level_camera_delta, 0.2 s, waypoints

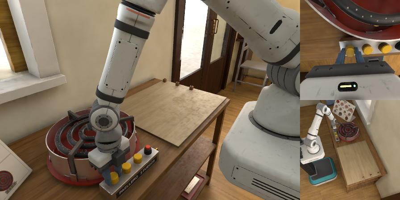R -111 468 403, 0 100 0, 62 0 78, 29. Base. Camera 535, 0 46 89, 100 0 0

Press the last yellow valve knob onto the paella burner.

R500505500500498500471 B501500500
